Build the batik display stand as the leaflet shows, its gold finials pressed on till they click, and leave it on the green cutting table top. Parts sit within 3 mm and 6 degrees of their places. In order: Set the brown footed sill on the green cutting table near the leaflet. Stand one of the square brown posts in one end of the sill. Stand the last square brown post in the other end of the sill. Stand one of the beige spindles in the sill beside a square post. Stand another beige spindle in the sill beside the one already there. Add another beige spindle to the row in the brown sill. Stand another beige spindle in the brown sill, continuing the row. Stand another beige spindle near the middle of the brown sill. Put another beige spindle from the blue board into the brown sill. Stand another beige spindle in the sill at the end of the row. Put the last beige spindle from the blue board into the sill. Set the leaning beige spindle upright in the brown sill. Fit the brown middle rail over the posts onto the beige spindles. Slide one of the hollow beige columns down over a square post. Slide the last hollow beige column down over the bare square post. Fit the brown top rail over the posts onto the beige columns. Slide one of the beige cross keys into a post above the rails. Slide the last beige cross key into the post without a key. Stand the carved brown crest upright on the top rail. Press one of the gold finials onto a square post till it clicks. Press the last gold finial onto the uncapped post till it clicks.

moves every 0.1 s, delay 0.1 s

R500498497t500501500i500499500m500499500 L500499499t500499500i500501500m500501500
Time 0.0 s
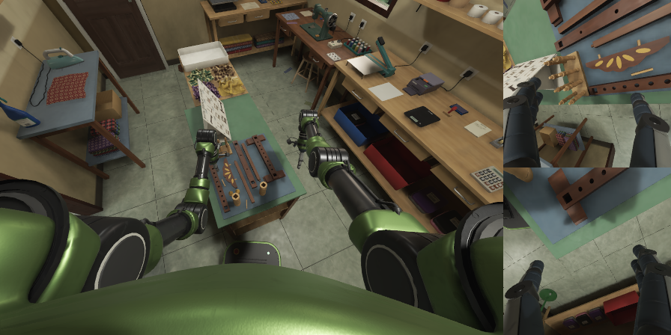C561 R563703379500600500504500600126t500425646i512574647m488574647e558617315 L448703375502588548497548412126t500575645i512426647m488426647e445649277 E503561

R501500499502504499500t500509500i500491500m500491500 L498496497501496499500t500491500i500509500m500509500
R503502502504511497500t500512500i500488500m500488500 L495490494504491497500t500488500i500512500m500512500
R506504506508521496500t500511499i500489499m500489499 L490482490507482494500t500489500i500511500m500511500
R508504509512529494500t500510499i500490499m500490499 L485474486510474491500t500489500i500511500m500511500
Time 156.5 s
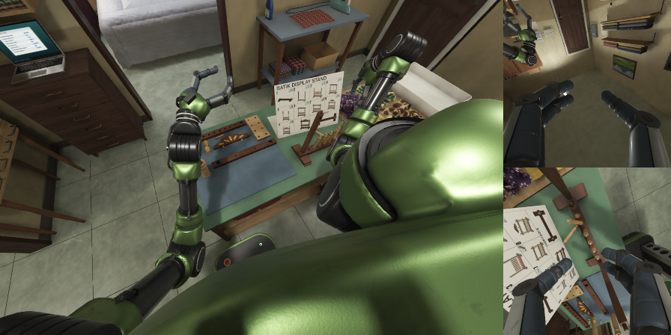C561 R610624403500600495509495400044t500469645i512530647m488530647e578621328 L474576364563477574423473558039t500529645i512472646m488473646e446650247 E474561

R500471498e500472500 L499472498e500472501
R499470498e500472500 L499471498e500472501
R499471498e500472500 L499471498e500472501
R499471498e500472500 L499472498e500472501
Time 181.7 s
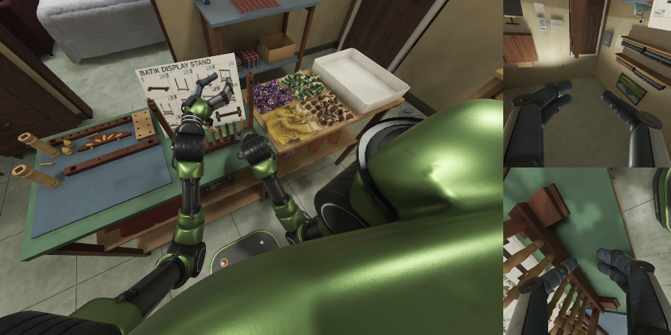C561 R485651353474592530505533406028t500477645i512522647m488522647e543655264 L472582369557471577422508562043t500531645i512470646m488470646e447650248 E474561

L491521519481499461500
L491521519481498461500
L492522519482497460500
L492521518482496460500
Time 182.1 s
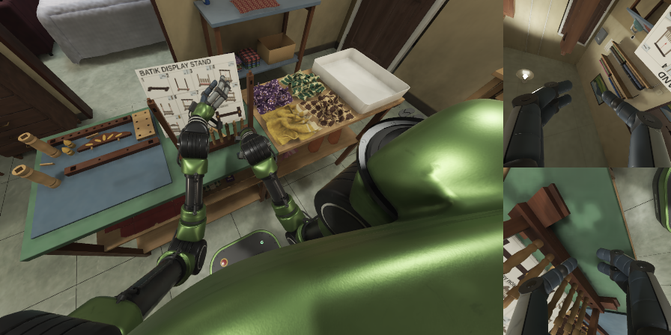C561 R485651353474592530505533406028t500477645i512522647m488522647e543655264 L469589376543465584435553555043t500531645i512470646m488470646e447649250 E474561

L492521517483495460500
L492521517483494460500
L493522516484493460500
L493522516484492461500
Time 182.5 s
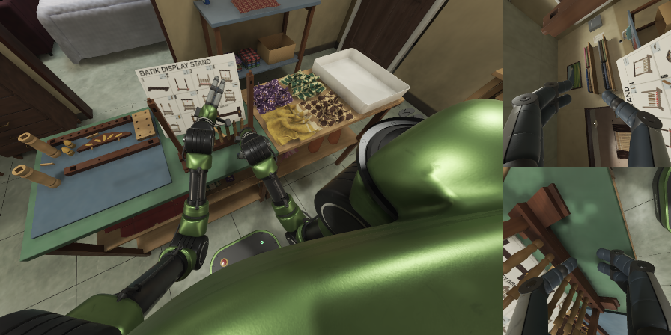C561 R485651353474592530505533406028t500477645i512522647m488522647e543655264 L466596382523467592466585539043t500531645i512470646m488470646e449648253 E474561

L493522515484492461500
L493522515484491461500
L494521514484490461500
L494521513484489461500
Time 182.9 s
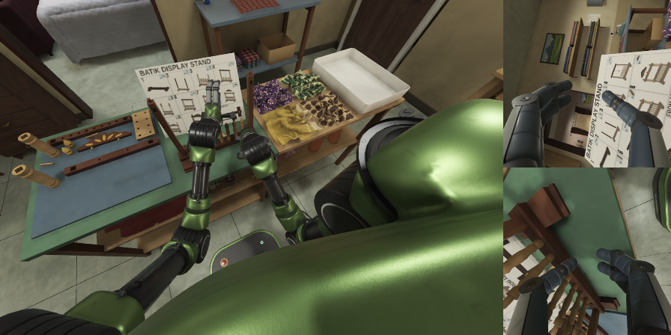C561 R485651353474592530505533406028t500477645i512522647m488522647e543655264 L463604388501478598505598521043t500531645i512470646m488470646e450645258 E474561

L494521512484488461500
L494522511484486462500
L494522510483485462500
L494522509483484463500
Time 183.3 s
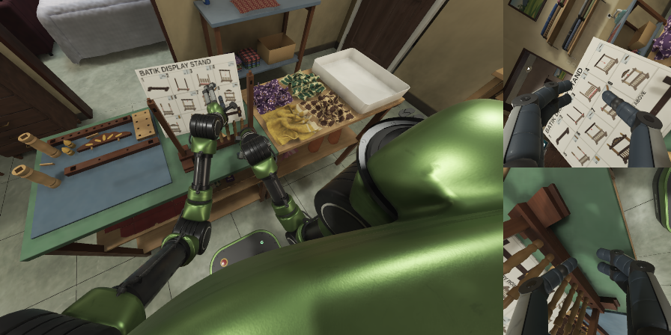C561 R485651353474592530505533406028t500477645i512522647m488522647e543655264 L460612392483499599545589508043t500531645i512470646m488470646e451642264 E474561

L494522507482484463500
L494522506482482465500
L494522504481481465500
L495522503481480466500
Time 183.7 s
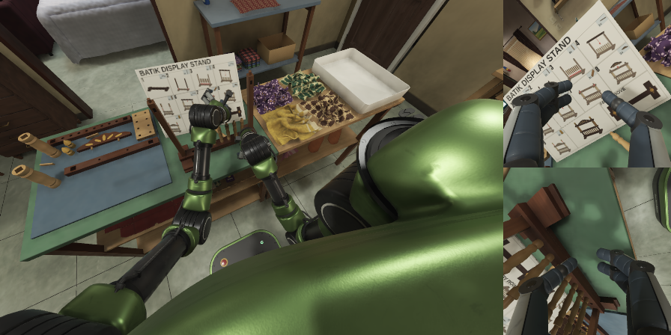C561 R485651353474592530505533406028t500477645i512522647m488522647e543655264 L458620395471528591576564505043t500531645i512470646m488470646e451638270 E474561

L495522501480479467500
L495522500480478468500
L495522498479477470500
L494523496479476471500
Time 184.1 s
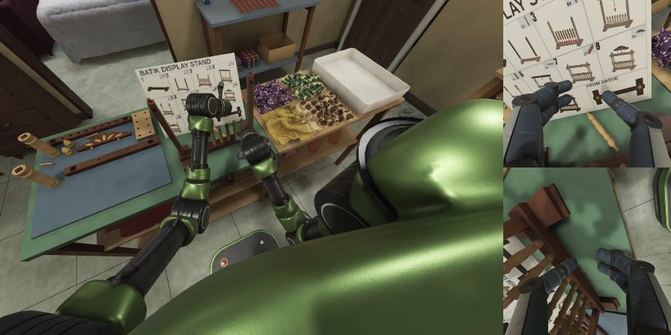C561 R485651353474592530505533406028t500477645i512522647m488522647e543655264 L457628396468558575593534514043t500531645i512470646m488470646e450632277 E474561

L495522495478475472500
L495522494478474473500
L495522493477473474500
L495523492477472476500
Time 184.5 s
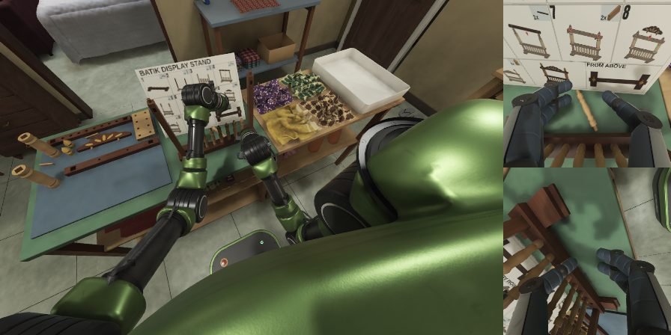C561 R485651353474592530505533406028t500477645i512522647m488522647e543655263 L455637394473583549593509536043t500531645i512470646m488470646e448627283 E474561

L495523492476472477500
L495524492476472478500
L496523494477474480500
L498523495483480485500
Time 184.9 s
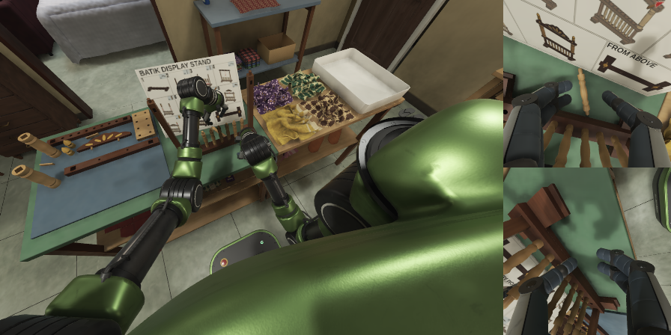C561 R485651353474592530505533406028t500477645i512522647m488522647e544655263 L454645392487598518578499562043t500531645i512470646m488470646e445620289 E474561

L498522497489486491500
L499516497
L500508499498497498500
hold
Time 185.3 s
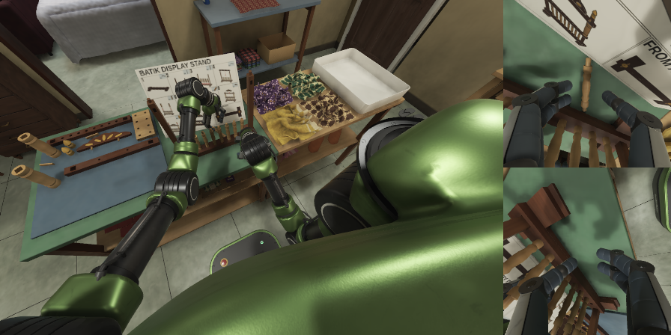C561 R486651353474592530505533406028t500477645i512522647m488522647e544655263 L454653390499600501565500576043t500531645i512470646m488470646e443617292 E474561

hold
hold
L499503499t500496500i500504500m500504500
L499509499i500505500
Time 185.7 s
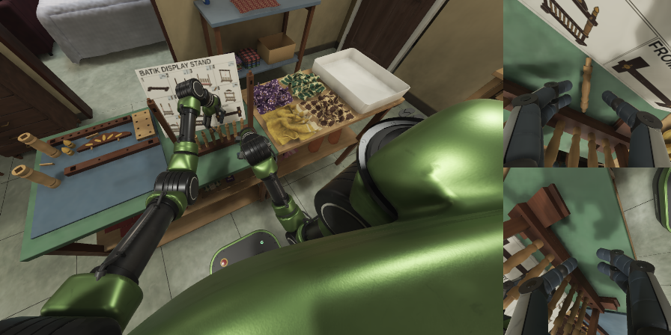C561 R486651353474592530505533406028t500477645i512522647m488522647e544655263 L454653390500600500564500577043t500531645i512470646m488470646e443617292 E474561

L499515499t500496500m500504500
L499519499t500496500i500505500m500504500
L499519499t500496500i500505500m500504500
L499518499t500496500m500504500
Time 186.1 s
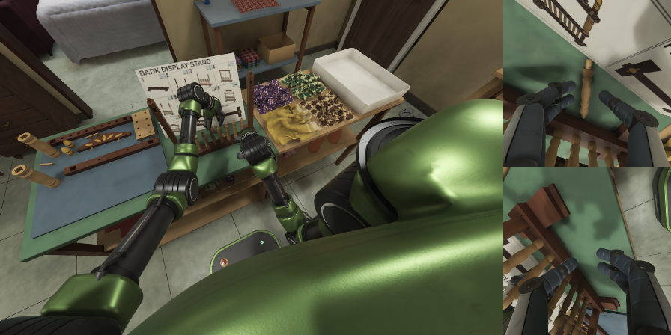C561 R485651353474592530505533406028t500477645i512522647m488522647e544655263 L453658390500600500564500577032t500525645i512476646m488475646e443617292 E474561

L499514499t500496500i500505500m500504500
L500510499t500496500i500504500m500504500
Lt500496500i500504500m500504500
Lt500496500i500505500m500504500
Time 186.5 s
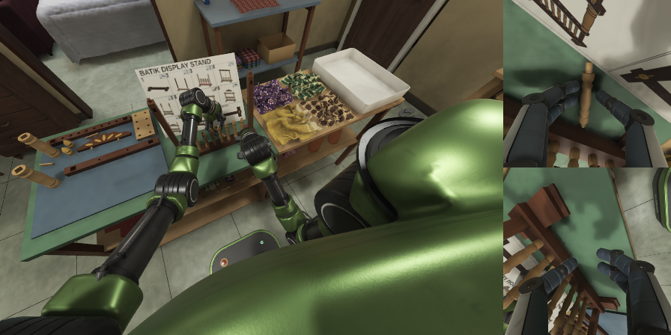C561 R485651353474592530505533406028t500477645i512522647m488522647e544655263 L453663391500600500564500577023t500520645i512482646m488480646e443618291 E474561

Lt500496500m500504500
Lt500496500i500505500m500504500
Lt500496500i500505500m500504500
Lt500501500i500499500m500504500
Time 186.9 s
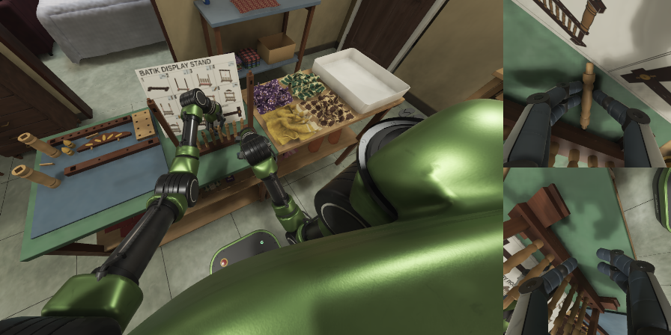C561 R485651353474592530505533406028t500477645i512522647m488522647e544655263 L453663391500600500564500577014t500516645i512485647m488484646e443618291 E474561

Li500499499m500504500
Lt500497499i500504499m500501500
Lt500491497i500508498m500503499
Lt500487495i500511497m500506497
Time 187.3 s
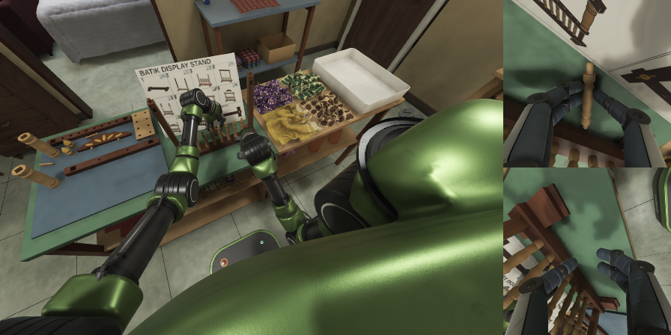C561 R485651353474592530505533406028t500477645i512522647m488522647e544655263 L453663391500600500564500577013t500517645i512486647m488486647e443618291 E474561

L499494498t500487495i500511496m500508496
L499485498
L499477498502501501500m500508497
L500471499506503503500i500511496
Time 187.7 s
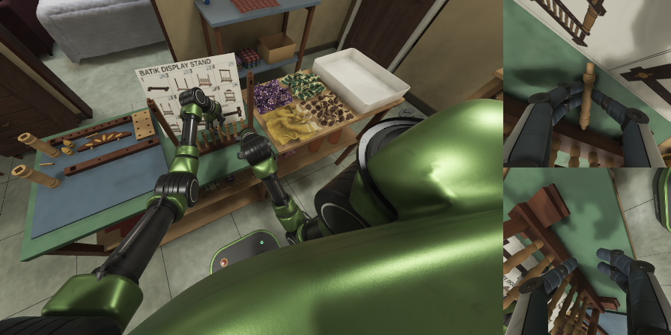C561 R485651353474592530505533406028t500477645i512522647m488522647e544655263 L453661390500600500564500577010t500514644i512487647m488486646e443618291 E474561

L499467499512506506500t500489496
L498461499520510510500
L496456498526514515500
L495454496530516519500
